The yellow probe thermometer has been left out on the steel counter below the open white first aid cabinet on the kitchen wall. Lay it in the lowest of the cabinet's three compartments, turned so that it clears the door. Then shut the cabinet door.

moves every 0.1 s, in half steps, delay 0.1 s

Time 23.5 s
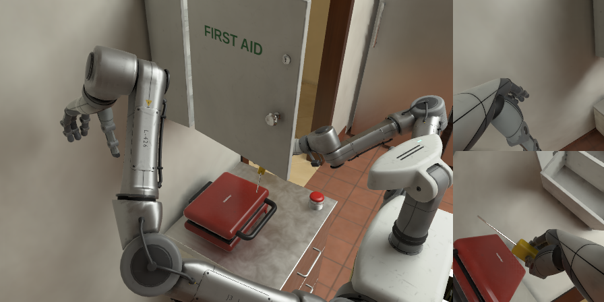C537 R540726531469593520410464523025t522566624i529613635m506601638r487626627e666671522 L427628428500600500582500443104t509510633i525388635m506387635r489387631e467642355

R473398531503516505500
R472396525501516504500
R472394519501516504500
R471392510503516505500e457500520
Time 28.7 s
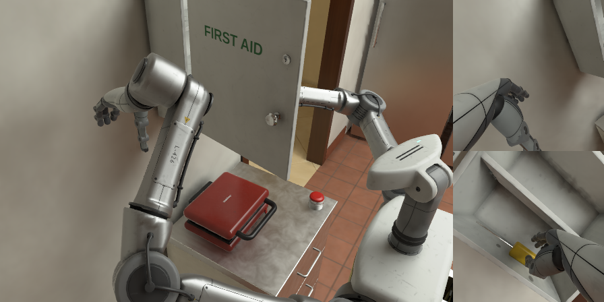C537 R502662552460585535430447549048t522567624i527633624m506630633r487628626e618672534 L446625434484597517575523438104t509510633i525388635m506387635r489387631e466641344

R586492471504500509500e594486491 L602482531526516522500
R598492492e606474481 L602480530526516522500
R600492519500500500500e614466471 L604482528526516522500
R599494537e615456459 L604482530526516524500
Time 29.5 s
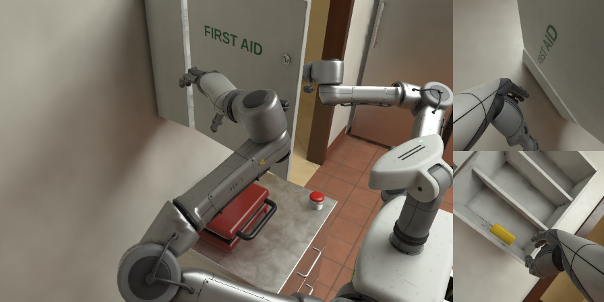C537 R539660560455581538434441546048t522567624i527633624m506630633r487628626e663658520 L489616449462573557545568442104t509510633i525388635m506387635r489387631e466643349

R558496555 L581486523521512519500
R544498544 L564490517517510516500
R531498529 L543494511512508511500
R516498513 L520496502
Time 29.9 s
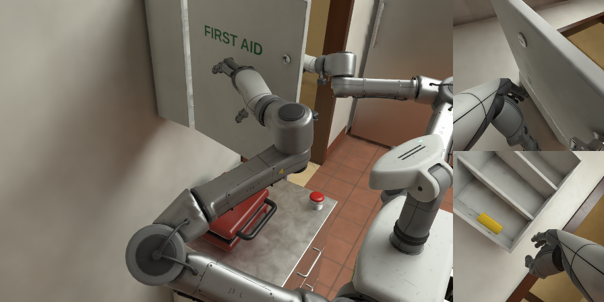C537 R551660571455581538434441546048t522567624i527633624m506630633r487628626e672648510 L505613455458559569530581449104t509510633i525388635m506387635r489387631e467642359

L505498495502502500500
hold
L501498494
hold
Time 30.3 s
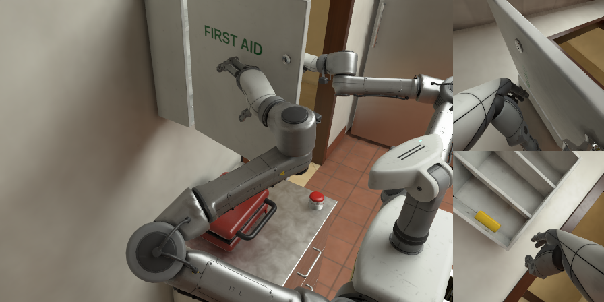C537 R552660573455581538434441547048t522567624i527633624m506630633r487628626e673647509 L506613456458557570529582450104t509510633i525388635m506387635r489387631e467642361

hold
R503498496
L501496494
L502496492
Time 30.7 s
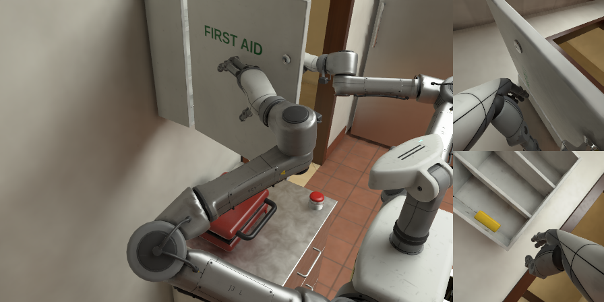C537 R552660573455581538434441547048t522567624i527633624m506630633r487628626e673647509 L506613456458558570529582450104t509510633i525388635m506387635r489387631e468642361

hold
hold
hold
Rt493464510i499461511m500460503r502463505 L514500511
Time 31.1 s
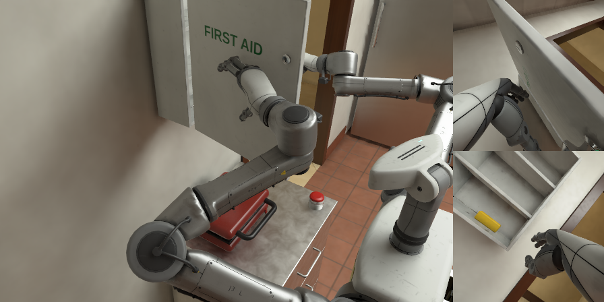C537 R552660572455581538434441547048t522567624i527633624m506630633r487628626e673647509 L506613455458558570529582450104t509510633i525388635m506387635r489387631e468642361

Rt490445510i499463511m500466502r502470504 L529500527e515486536
Rt491449508i498472507r501477502 L547500547502502500500e525480556
Rt494465501i499497501m500500499r501500500 L561498560
Rt497480499i499505500m500507500r500506500 L566500575500504500500
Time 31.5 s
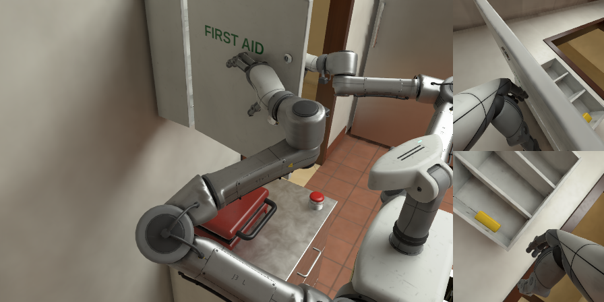C537 R551660572455581538434441547066t513515635i525597636m506596635r488597631e673647509 L513613463459557571529582451104t509510633i523388635m506387635r489387631e471639368

Rt498485499i500509500m500510501r500509500 L561500588
Rt498488499m500511500r500510500 L548498594500504502500e545492579
Rt498489499i500510499m500510500r500508500 L535498597i501500500e541496568
Rr500507500 L518498598502504500500e538506563
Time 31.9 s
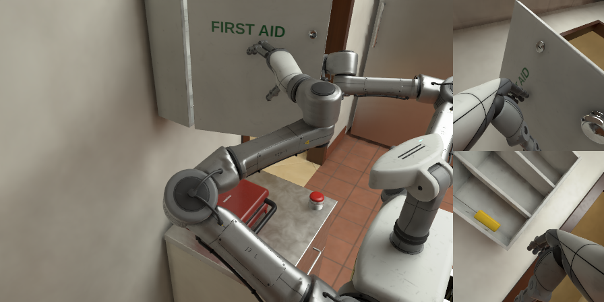C537 R552661573455581538434441547096t509495633i525607636m506608635r489608631e673647509 L525613483460558571528581449104t509510633i525388635m506387635r489387631e481635386

L504498599502506500500e532516560
L489498600e529520555
L479498600504504501500e527520548
L468498593504504501500e522522541
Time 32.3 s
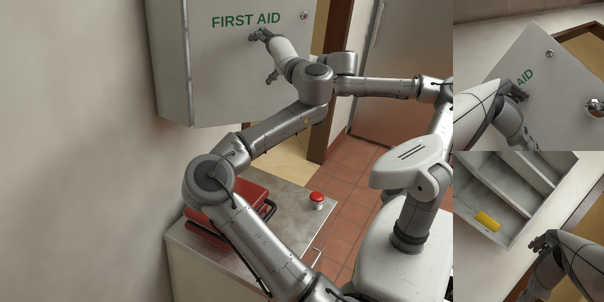C537 R552660572455581538434441547104t509489633i525613635m506612635r489613631e673647509 L526613506462558572527581448104t509510633i525388635m506387635r489387631e489636399

L458498583504504501500e519522535
L456498564502504498500
L460496547502504498500
L465496531
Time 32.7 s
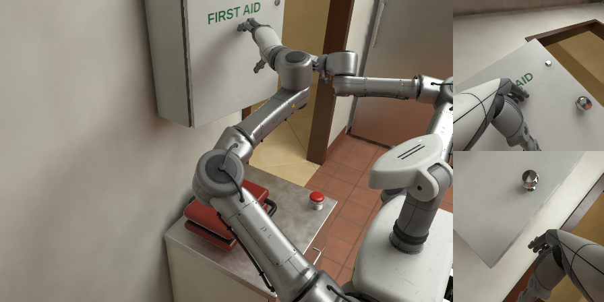C537 R552660573455581538434441547104t509489633i525613635m506612635r489613631e673648509 L518613524464558573526581448104t509510633i525388635m506387635r489387631e494639406

L471498522504502501500
L474498517
L479498514502502500500
L481498510
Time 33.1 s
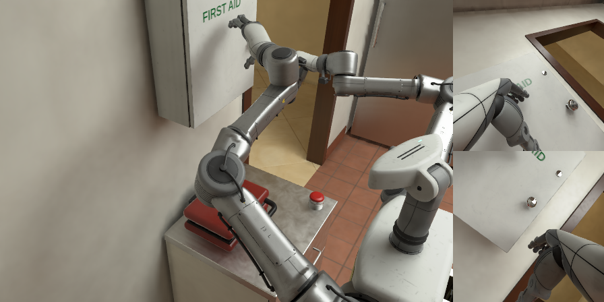C537 R552660572455581538434441547104t509489633i525613635m506612635r489613631e673647509 L512613530464557574525582448104t509510633i525388635m506387635r489387631e495642408

L486498507
L491498502
hold
hold
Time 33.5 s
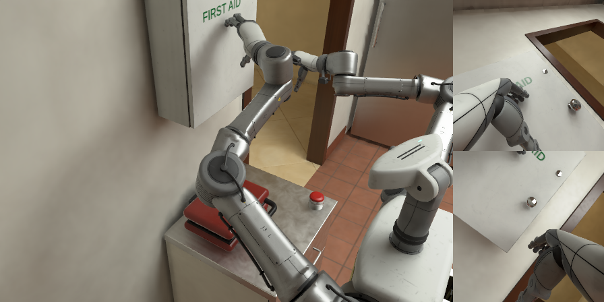C537 R552660573455581538434441547104t509489633i525613635m506612635r489613631e673647509 L510613532465557574525582448104t509510633i525388635m506387635r489388631e495643409

L499498496
Lr499499500
hold
Lr499498500
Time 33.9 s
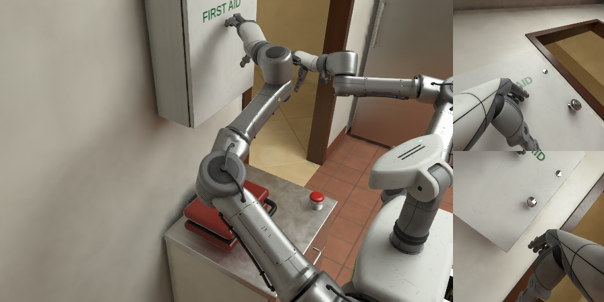C537 R552660573455581538434441547104t509489633i525613635m506612635r489613631e673647509 L510613532465557574525582449104t509510633i525388635m506387635r489388632e495643409

R499498496
hold
hold
Lr498498499
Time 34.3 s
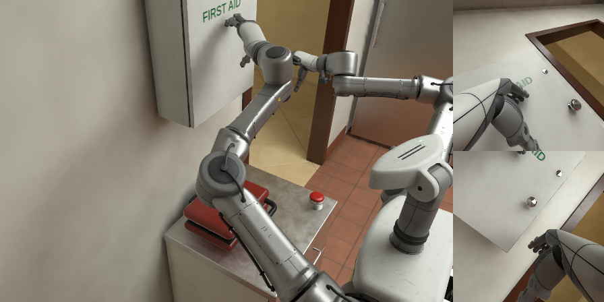C537 R552660572455581538434441547104t509489633i525613635m506612635r489613631e673648509 L510613532465557574525582449104t509510633i525388635m506387635r489388632e495643409

Lr498497499
L504498489
L514498474e495492493
L527498459r500499500e491490486
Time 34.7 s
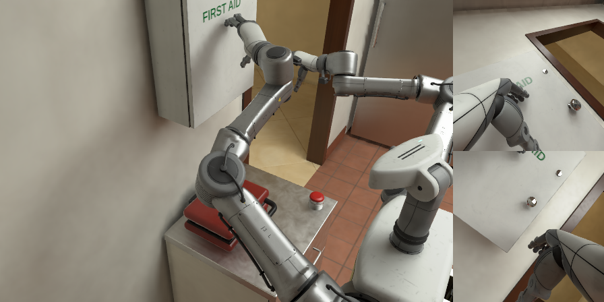C537 R551660573455581538434441547104t509489633i525613635m506612635r489613631e673648509 L510613531464557574525582449104t509510633i525388635m506387635r488385631e495643409

R502496492 L539496443r501501500e487490483
L542496437r501502500e487492483
L541498441e491490484
L535500450
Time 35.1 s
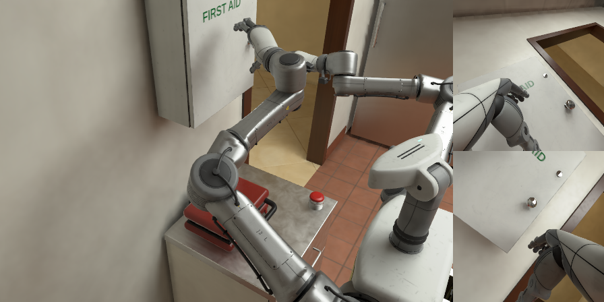C537 R552660572455581538434441546104t509489633i525613635m506612635r489613631e673647509 L518613520465557574525583449104t509510633i525388635m506387635r488386631e491641404

L528498463
L517498477
L507498487
hold
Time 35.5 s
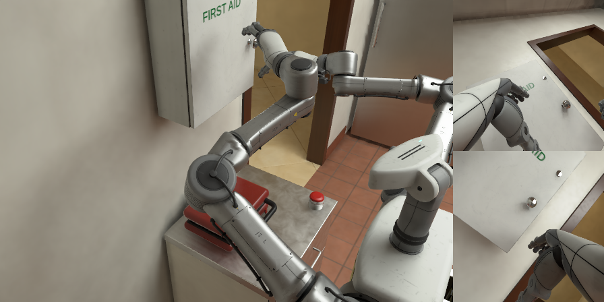C537 R551660572455581538434441547104t509489633i525613635m506612635r489613631e673648509 L522613514465557574525582449104t509510633i525388635m506387635r488387631e490639402

hold
L503498495
hold
hold
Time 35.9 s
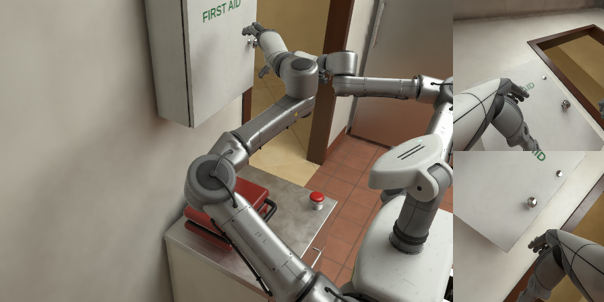C537 R551660572455581538434441547104t509489633i525613635m506612635r489613631e673648509 L522613513465557574525582449104t509510633i525388635m506387635r488387631e490639402

L501498494
hold
hold
hold
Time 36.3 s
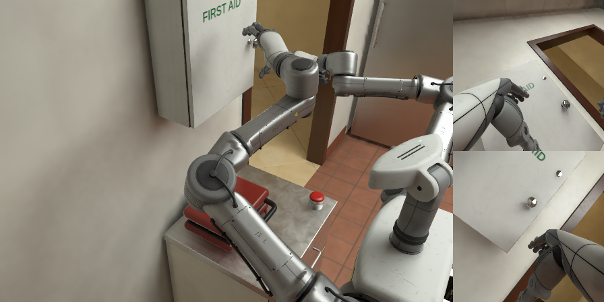C537 R551660572455581538434441547104t509489633i525613635m506612635r489613631e673648509 L523613513465557574525582448104t509510633i525388635m506387635r488387631e490639402

hold
hold
hold
hold
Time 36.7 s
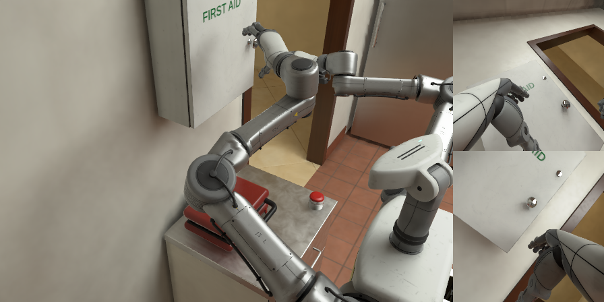C537 R551660572455581538434441547104t509489633i525613635m506612635r489613631e673648509 L523613513465557574525582448104t509510633i525388635m506387635r488387631e490639402

hold
hold
hold
hold
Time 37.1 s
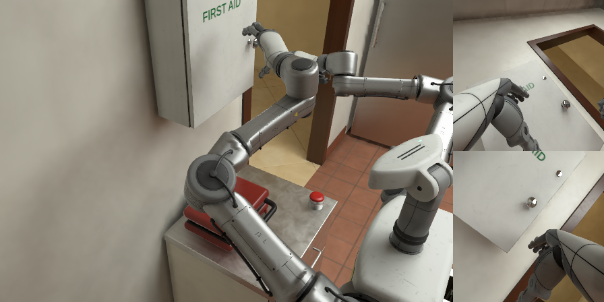C537 R551660572455581538434441547104t509489633i525613635m506612635r489613631e673648509 L523613513465557574525582448104t509510633i525388635m506387635r488387631e490639402

hold
hold
hold
hold
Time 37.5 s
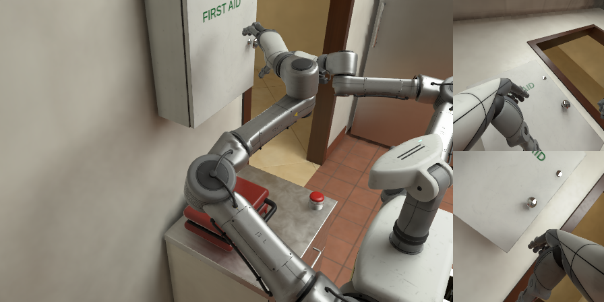C537 R551660572455581538434441547104t509489633i525613635m506612635r489613631e673648509 L523613513465557574525582448104t509510633i525388635m506387635r488387631e490639402

done
